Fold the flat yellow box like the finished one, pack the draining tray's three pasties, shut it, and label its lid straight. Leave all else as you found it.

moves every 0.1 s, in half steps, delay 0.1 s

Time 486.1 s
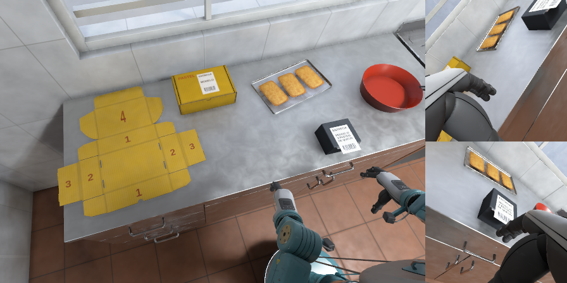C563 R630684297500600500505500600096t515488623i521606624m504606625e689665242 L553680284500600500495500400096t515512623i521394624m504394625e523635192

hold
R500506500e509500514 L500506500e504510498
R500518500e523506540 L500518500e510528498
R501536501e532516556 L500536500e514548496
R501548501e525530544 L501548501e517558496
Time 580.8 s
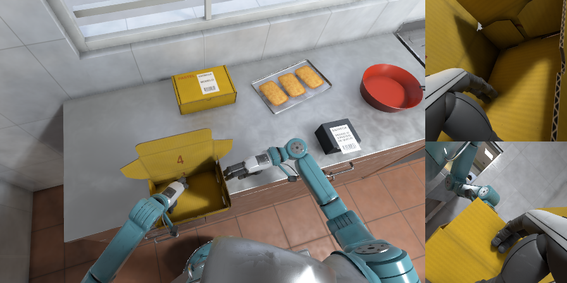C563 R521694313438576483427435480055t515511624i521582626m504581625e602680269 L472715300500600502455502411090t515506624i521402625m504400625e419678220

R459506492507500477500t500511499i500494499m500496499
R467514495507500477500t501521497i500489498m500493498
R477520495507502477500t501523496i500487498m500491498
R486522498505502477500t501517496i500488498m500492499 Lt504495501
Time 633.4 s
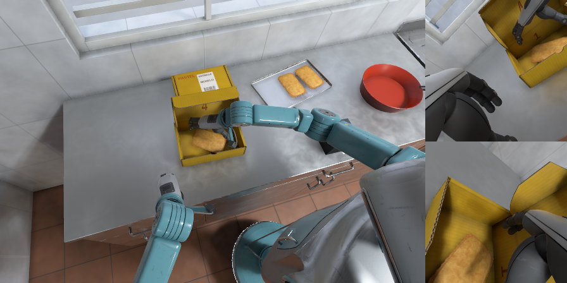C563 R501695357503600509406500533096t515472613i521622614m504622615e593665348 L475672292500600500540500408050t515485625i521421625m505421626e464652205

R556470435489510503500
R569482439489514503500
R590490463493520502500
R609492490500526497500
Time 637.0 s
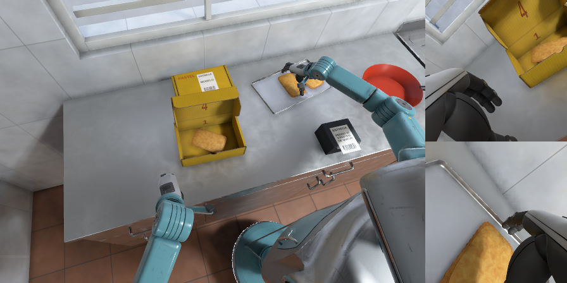C563 R598715434509599504459500591096t515472613i521622614m504622615e656664359 L475672292500600500540500408050t515485625i521421625m505421626e464652205

hold
hold
Rt501503502i500496503m500496502
Rt501507505i500494504m500494504
Rt501510506i500493504
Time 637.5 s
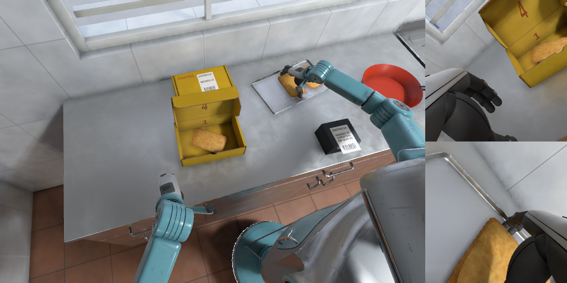C563 R598717434509599505459499591096t515472614i521621615m504622615e655666358 L475672292500600500540500408050t515485625i521421625m505421626e464652205

R501502499499500499500i500493504m500494504
Rt500501501i500499501m500494504
Rt500496497m500493504
Rt500499498i500497501m500497500
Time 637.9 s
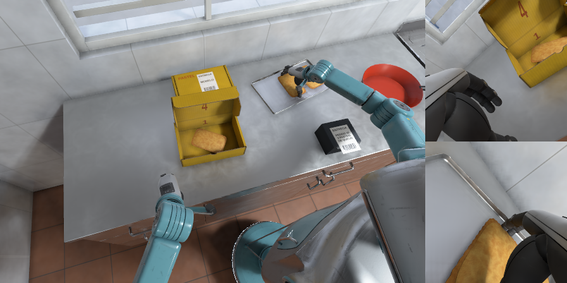C563 R598717434509599505459499591096t515476617i521618618m504619619e655666358 L475672292500600500540500408050t515485625i521421625m505421626e464652205

Rt500504501i500494502m500497500
Rt500509504i500492504m500494501
Rt500510504i500492503m500493502
Rt500508503
Rt500508503i499491503
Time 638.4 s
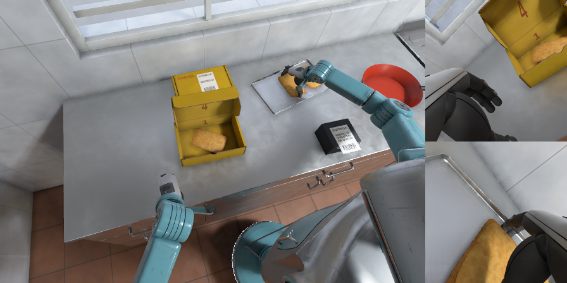C563 R598717434509599506459499591096t515477616i522615618m504617619e655666358 L475672292500600500540500408050t515485625i521421625m505421626e464652205

Ri499491504m500495502
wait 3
R501498501
R501482501t500505502m500494502e503486506
R500448500e506476508
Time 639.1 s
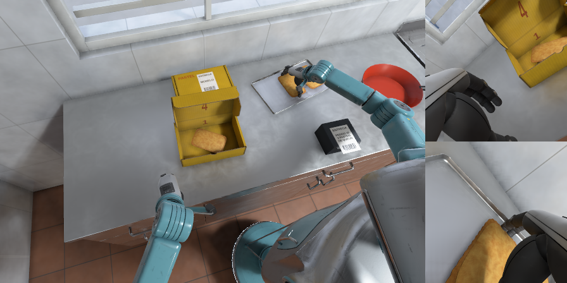C563 R598716434509599505459499591096t515478617i521616619m504616619e655665358 L475672292500600500540500408050t515485625i521421625m505421626e464652205

R499416499e508468510
R498404493e508464510
R494412486500498500500
R484430467500496500500
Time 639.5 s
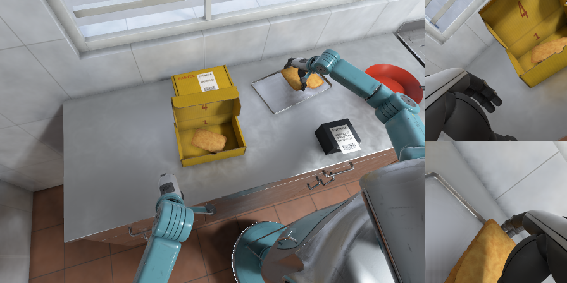C563 R598702433510599505459500591096t516478617i521616619m504616620e657660360 L475672292500600500540500408050t515485625i521421625m505421626e464652206

R473448446500492500500
R461468421500490500500t498505502i500490504
R453484403499488499500
R448494391497486500500
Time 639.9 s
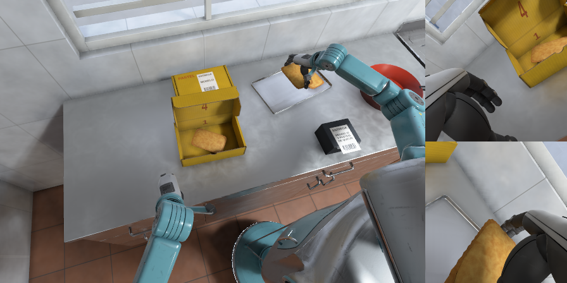C563 R593691423509599506454499589096t516478617i521616619m504616620e660657360 L475672292500600500540500408050t515485625i521421625m505421626e464652205

R446498387497486500500
R445498385499486501500
R445500385499486499500e482508505
R443498387499486499500
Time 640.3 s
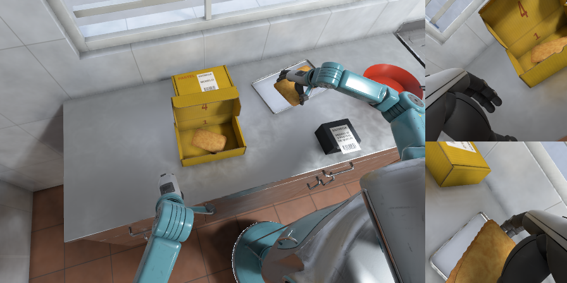C563 R582689400509599506446499584096t515477617i522615619m504615620e660659359 L475672292500600500540500408050t515485625i521421625m505421626e464652205

R445498388497486500500
R443498387499486501500
R445498388500486500500
R441498392499486499500
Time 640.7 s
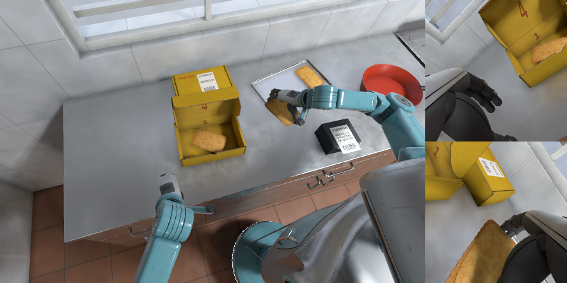C563 R570689376508599507438500578096t515477617i522615619m504615620e652662361 L475672292500600500540500408050t515485625i521421625m505421626e464652206

R439498401499484499500
R429498417499482499500t499504501m501496501
R422500434497480500500
R411502455499478501500e418500496
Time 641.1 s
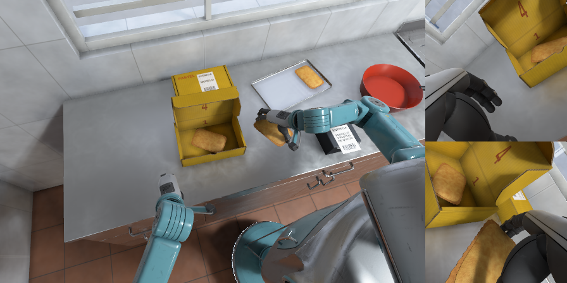C563 R558689355508599508429500571096t515477617i522615619m504615620e634667361 L475672292500600500540500408050t515485625i521421625m505421626e464652206

R405504468499474501500
R400504479500472500500
R395504485500472500500
R393504490499472501500
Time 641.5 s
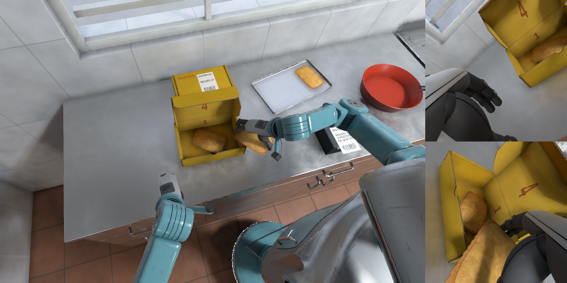C563 R538689348507599508418501557096t515478617i522615619m504615620e617666359 L475672292500600500540500408050t515485625i521421625m505421626e464652206

R392502491500472503500
R395504491500472503500
R400504491500474503500
R437502495500484503500
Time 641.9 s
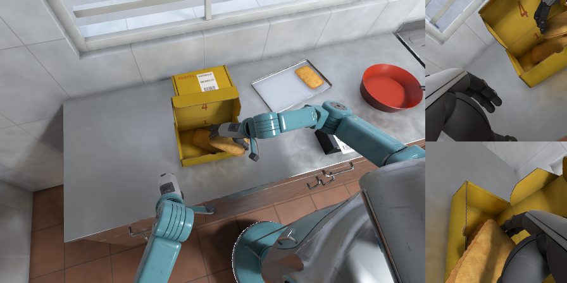C563 R516690345505599509408501540096t515478617i522615619m504615620e602664354 L475672292500600500540500408050t515485625i521421625m505421626e464652206

R476500500
hold
Rt500504501i499490503m500495501
hold
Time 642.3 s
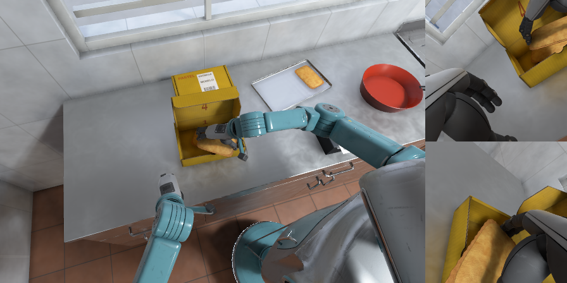C563 R508691344504599510406500533096t515478617i522615619m504615620e596663352 L476672292500600500540500408050t515485625i521421625m505421626e464652206

R490502518
R473504551
R465514568e484482497
R468528562
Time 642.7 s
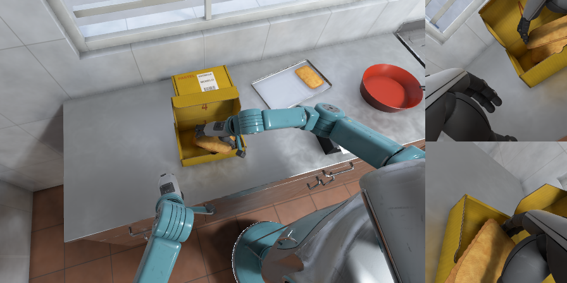C563 R505691349503599510406500533096t516478617i522615619m504615620e595662351 L476672292500600500540500408050t515485625i521421625m505421626e464652206

R478544542
R491562522
R498570509
R499568504t497503501i499490504m500494502
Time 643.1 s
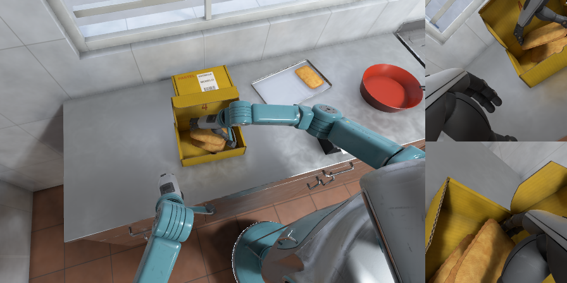C563 R500700358503599509406500533096t517478617i522615619m504615620e593663350 L475672292500600500540500408050t515485625i521421625m505421626e464652205

R500554503
R500542500
R500526500t498502501i500495502m500497501
R500512500t501500500i500500499m500500499
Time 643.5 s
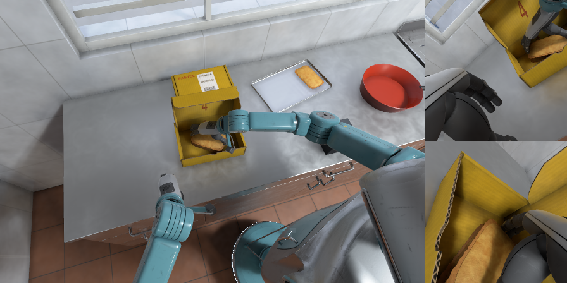C563 R500712359503599509406500533096t515478617i521615619m504615620e594668347 L475672292500600500540500408050t515485625i521421625m505421626e464652205

Rt501500499i500501499m500501499
Rt501499499i500502499m500502499
Rt502497498i500502499m500502498
Rt498497498i500502498m500503498
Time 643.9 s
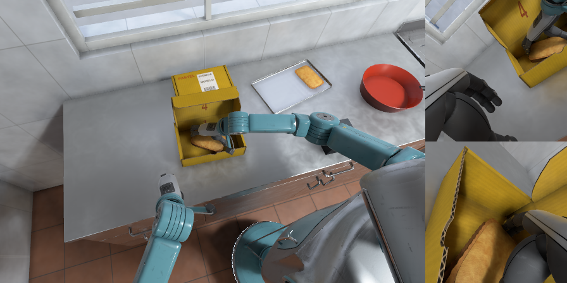C563 R500713359503599510406500533096t516477616i521618617m504617619e594669347 L475672292500600500540500408050t515485625i521421625m505421626e464652205

Rt496496497i500504496m500505496
Rt499496497i500503497m500504497
Rt501498499
hold
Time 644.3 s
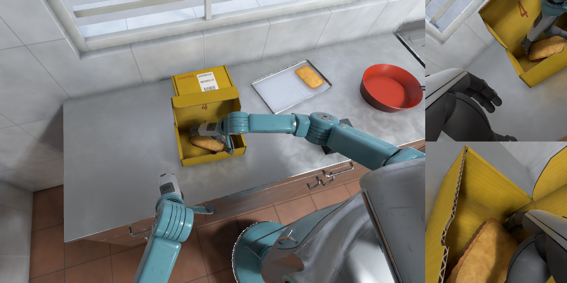C563 R500713359503599510406500533096t514472613i522621614m504622615e594669347 L475672292500600500540500408050t515485625i521421625m505421626e464652205

R499474499
R500432497
R502402491e495454520
R509398484499500499500
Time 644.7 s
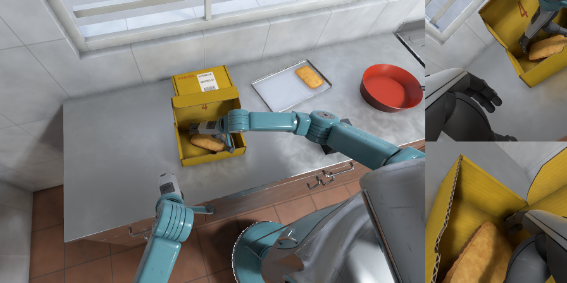C563 R500707359503599510406500533096t516472614i522622613m504623615e594666348 L475672292500600500540500408050t515485625i521421625m505421626e464652205

R522420466494504500500
R541452440489508503500t499500500
R562476432487514505500
R584486446492518503500
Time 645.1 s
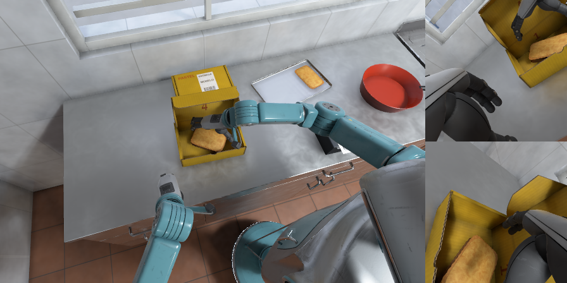C563 R505691351502600506407500536096t516472613i522622613m504623615e596661352 L475673292500600500540500408050t515485625i521421625m505421626e464652205

R601490472496522499500
R616494500501528496500e574510529
R625494517505530494500
R629494522505532494500
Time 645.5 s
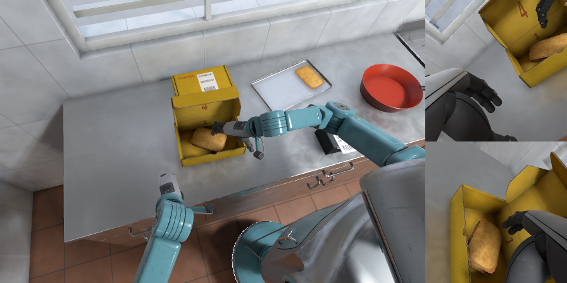C563 R528688345502600504415500552096t515472614i522622613m504623615e613666358 L475673292500600500540500408050t515485625i521421625m505421626e464652205

R626492528505530494500
R619494538505528494500
R610496554503522494500
R600496572501518496500e609480507
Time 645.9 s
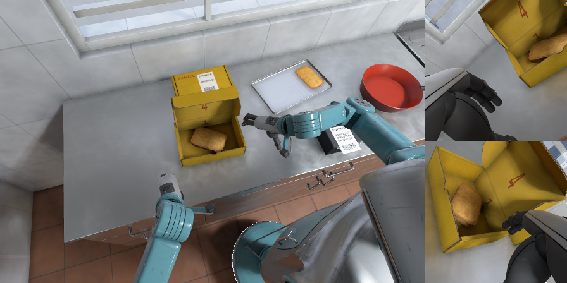C563 R550686351505600507426499567096t515472614i522622613m504623615e627666361 L475672292500600500540500408050t515485625i521421625m505421626e464652205

R591496588501514496500e612472502
R584498598500512497500e610470492
R582498604501510499500e605470485
R580496605501508499500e595468481
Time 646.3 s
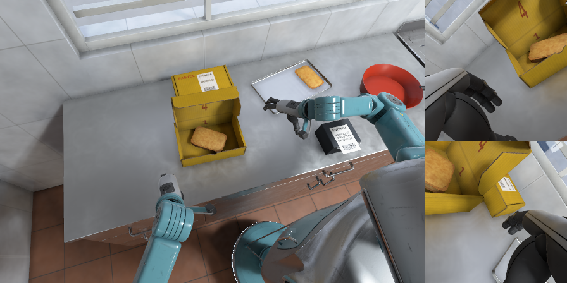C563 R570685368508599506433500575096t515472614i522622613m504623615e650662361 L475672292500600500540500408050t515485625i521421625m505421626e464652205

R579496604500508500500e582468478
R579496604500510500500e570468477
R580498602501510501500
R580498602501508501500
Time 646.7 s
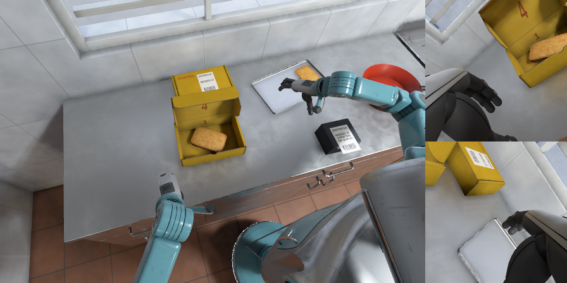C563 R586685390508599506438501579096t515472614i522622613m504623615e668655357 L475672292500600500540500408050t515485625i521421625m505421626e464652205

R579498604501508499500
R579496604501510499500
R579496604500510500500
R579496604501508501500
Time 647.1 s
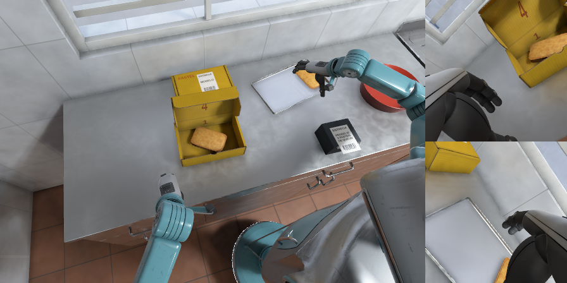C563 R603684411509599505443501582096t515472614i522622613m504623615e675650354 L475672292500600500540500408050t515485625i521421625m505421626e464652205

R579496604503508500500
R579496604501510499500
R562498581501508499500
R532500540
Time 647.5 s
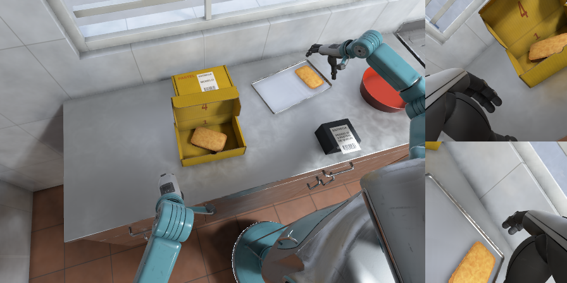C563 R620683433509599505449500586096t515472614i522622613m504623615e672650355 L475672292500600500540500408050t515485625i521421625m505421626e464652205

hold
hold
hold
R495540514
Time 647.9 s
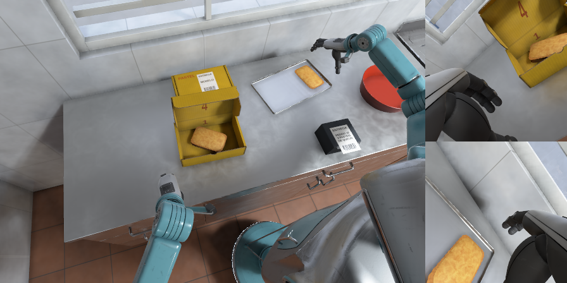C563 R624683438509599505450500587096t515472614i522622613m504623615e671650356 L475672292500600500540500408050t515485625i521421625m505421626e464652205

R490580529
R488600535
R490596532e464530510
R493586523
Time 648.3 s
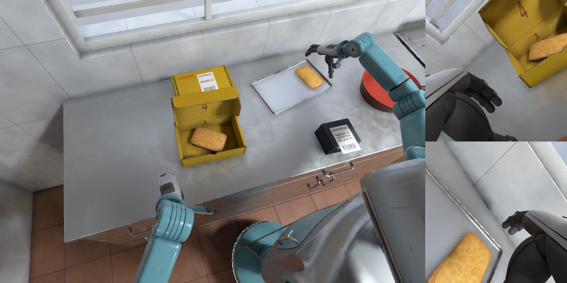C563 R622696443509599505450500587096t515472614i522622613m504623615e666655358 L475672292500600500540500408050t515485625i521421625m505421626e464652205

R495576514501498501500
R497568506
R501558501
R500534500
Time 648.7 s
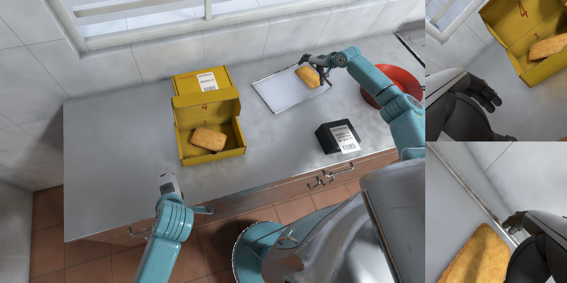C563 R621713446509599505449500586096t515472614i522622613m504623615e660661358 L475672292500600500540500408050t515485625i521421625m505421626e464652206

R500512500
hold
Rt500503501i500499501m500497502
R500500500t500507504i500493505m500492506
Rt500509506m500494504
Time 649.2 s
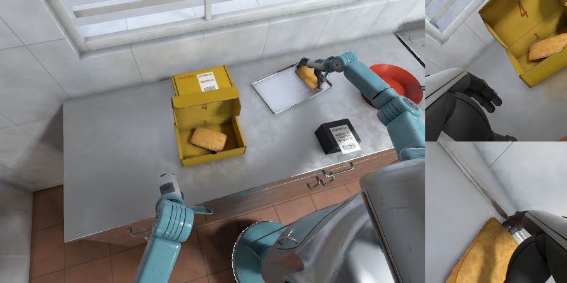C563 R621717446509599506449499586096t515472614i522622613m504622615e659662358 L475672292500600500540500408050t515485625i521421625m505421626e464652205

Rt500504502i500499500m500498500
Rt501506502i499499500m500498499
Rt501508503i499497501
Rm500498501
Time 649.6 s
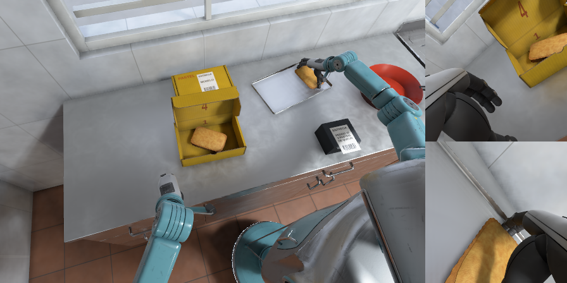C563 R621717446509599506449499586096t515476616i521619616m504619617e659662358 L475672292500600500540500408050t515485625i521421625m505421626e464652205

Ri500495502m500497501
Rm500497502
Ri500495502
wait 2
R500496500t500507502m500497501
R500480500
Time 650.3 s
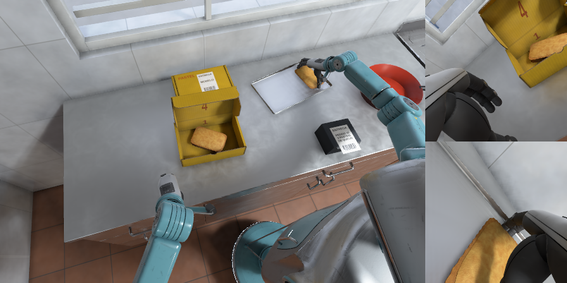C563 R621717446509599506449499586096t515478617i521617616m504618618e659662358 L475672292500600500540500408050t515485625i521421625m505421626e464652205

R500444500
R499412499
R495402493i500495503
R489410485
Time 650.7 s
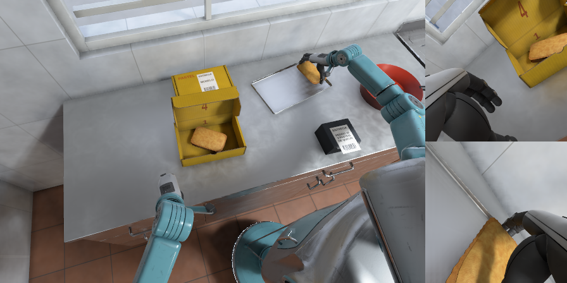C563 R621707446509599506449499586096t515478617i521617616m504618618e661659359 L475672292500600500540500408050t515485625i521421625m505421626e464652206

R477430466499498499500
R463450442499496499500
R445472418500494500500e539486484
R436488401500492500500
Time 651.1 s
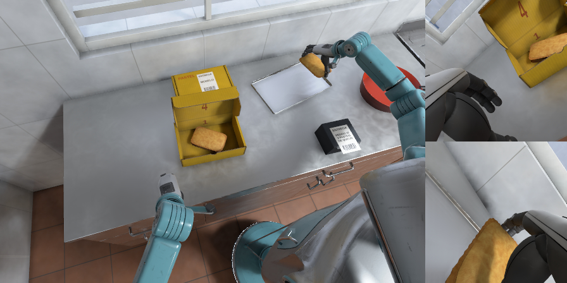C563 R616692439509599506448500585096t515478617i521618617m504618618e666654358 L475672292500600500540500408050t515485625i521421625m505421626e464652206

R430498390497490500500t500506503i500494502m500496501
R427498390499492501500
R427498390499492501500
R427500390497492500500
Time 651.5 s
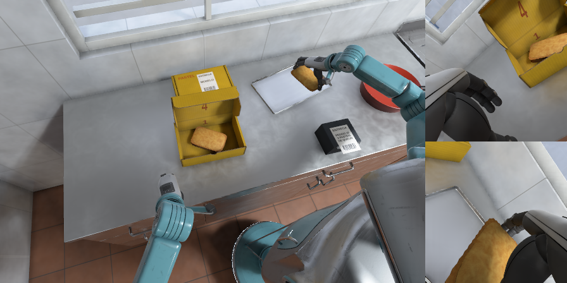C563 R602690418509599507443499582096t515478617i521617617m504617618e672653355 L475672292500600500540500408050t515485625i521421625m505421626e464652205

R427498390497490500500
R427498390499490501500
R427498390500492500500
R427498390499492499500e442524520
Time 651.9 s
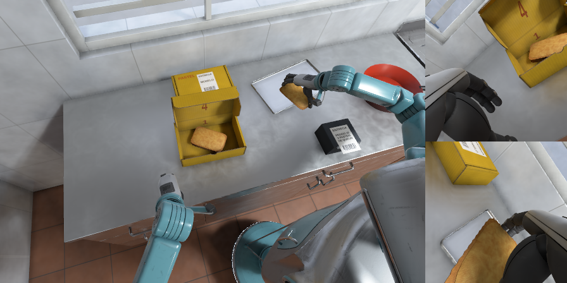C563 R587689395508599507438499579096t515477617i521616617m504617618e669656356 L475672292500600500540500408050t515485625i521421625m505421626e464652205

R427498390499492499500
R427498390497492500500
R425498395499490501500
R424498399500488500500
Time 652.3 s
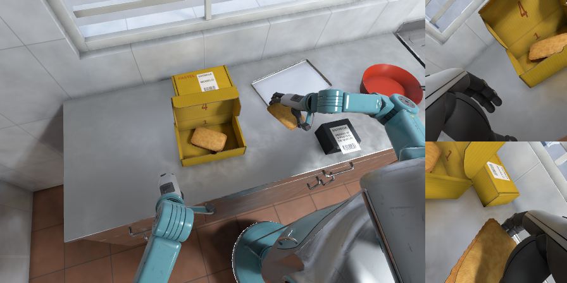C563 R572689372508599507434500575096t515478617i521616617m504617618e654662360 L475672292500600500540500408050t515485625i521421625m505421626e464652205

R419498413500486500500
R412500428499484499500e394512501
R404502448499480499500e401502496
R398502464499476501500
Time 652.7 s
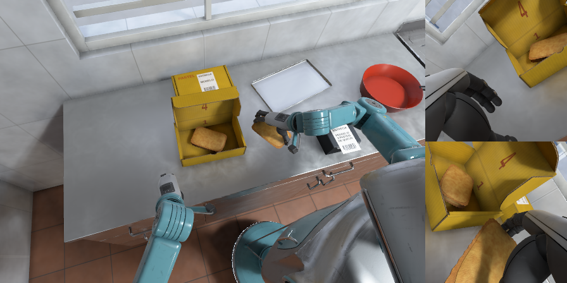C563 R555689353507599508427500569096t515478617i521616617m504617618e632667361 L475672292500600500540500408050t515485625i521421625m505421626e464652206

R394504477499474501500
R390506484500472500500
R389504488500470500500
R388504490500470503500
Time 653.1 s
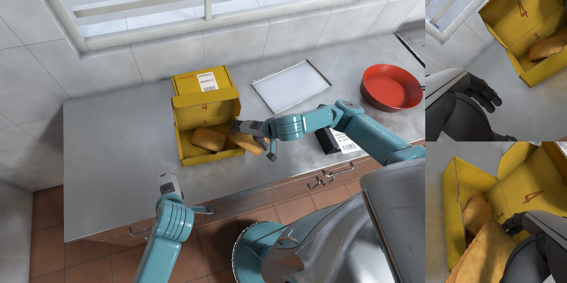C563 R533690347507599509416501554096t515478617i521616617m504617618e614667358 L475672292500600500540500408050t515485625i521421625m505421626e464652206

R389504491500470503500
R396504492500472503500
R433502496500482503500
R474500498
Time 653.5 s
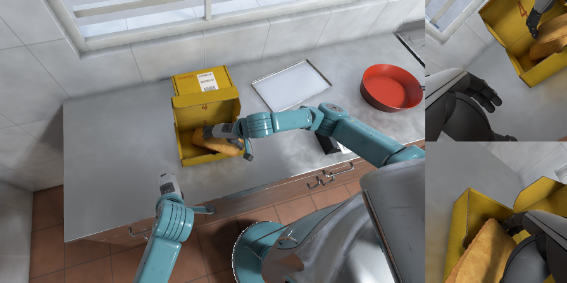C563 R509691344505599510406501534096t515478617i521616617m504617618e596663351 L475672292500600500540500408050t515485625i521421625m505421626e464652206

hold
hold
hold
hold
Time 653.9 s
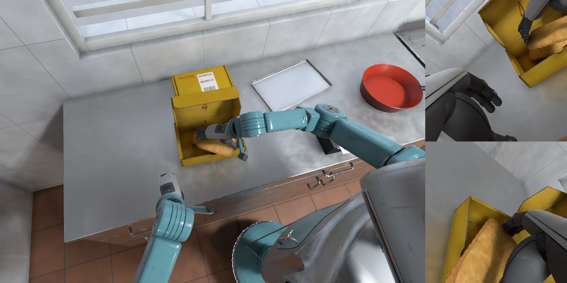C563 R507690344504599510406500533096t515478617i521616617m504617618e596663351 L476672292500600500540500408050t515485625i521421625m505421626e464652205

R481504539
R464512573e484480499
R463530574
R474548549
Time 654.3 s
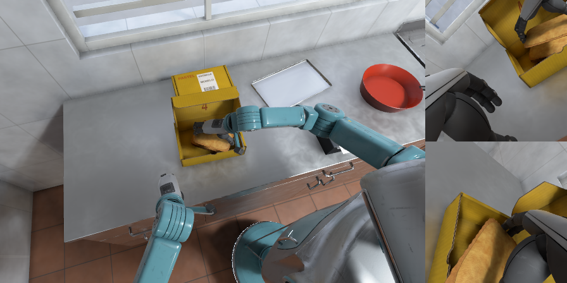C563 R504692352504599510406500533096t515478617i522616617m504617618e595661351 L476672292500600500540500408050t515485625i521421625m505421626e464652205

R486564528
R494568513
R499560504
R500542500t500505502i500496502m500498501
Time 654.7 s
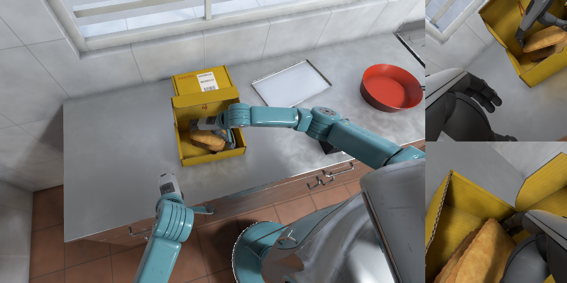C563 R500704359504599510406500533096t515478617i522616617m504617618e593664349 L475672292500600500540500408050t515485625i521421625m505421626e464652206

R500522500t500501501i500499501m500499501
Rt500499500i500501500m500501500
Rt500499499i500501499m500501499
Rt499498499i500502498m500502498
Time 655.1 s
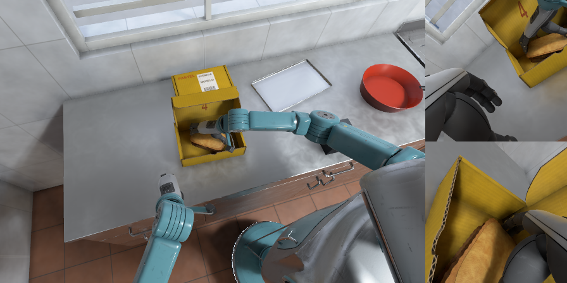C563 R500709359503599510406500533096t515476617i522618617m504617619e594667348 L476672292500600500540500408050t515485625i521421625m505421626e464652206

Rt502497498i500502498m500503498
Rt500497498i500502498m500502498
Rt499497498
Rt499498498i500501500m500501499
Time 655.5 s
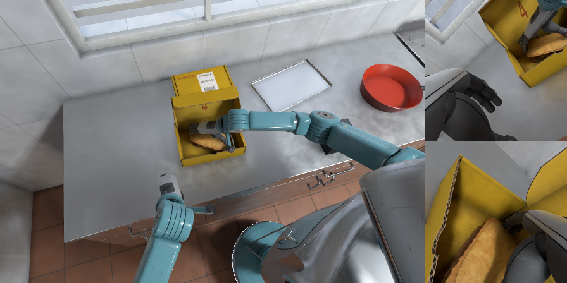C563 R500709359503599510406500533096t516473615i522620615m504620616e594667348 L475672292500600500540500408050t515485625i521421625m505421626e464652206

Rt500499499m500502499
Ri500501500
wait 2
R501456496 L506484532507512501500
R502414491 L510468566514526502500
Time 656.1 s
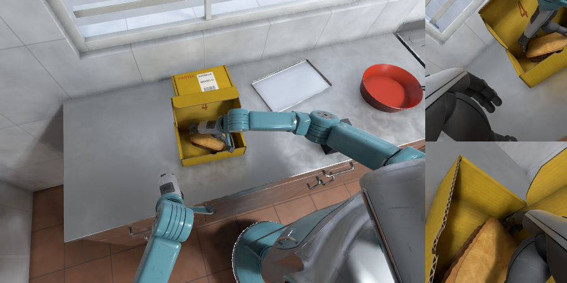C563 R500709359503599510406500533096t515472614i522621614m504622615e594667348 L475672292500600500540500408050t515485625i521421625m505421626e464652206

R513406480497502500500 L511460583517534502500
R525428463493504502500e512476519 L511462583518534501500
R542454441489506503500 L512460582520534502500
R559476432487506505500t501503502i500497502m500498502 L512460582520532502500
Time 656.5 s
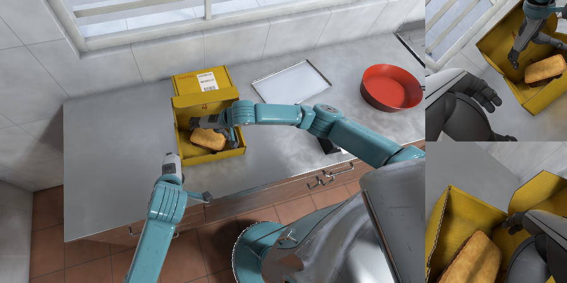C563 R502693354503600508406500534096t515472614i522622614m504622615e594661351 L477665308501599511520511403050t515485625i521421625m505421626e464655218

R572488447490496508500t501507505i500492506m500492506 L512460582520532502500
R582492472493484510500t500512507i500488508m500489508 L512462582520532502500
R592496494496474510500i500488508m500488508 L520464583517530502500
R597498507499466510500t500506503m500489505 L528464582514526502500
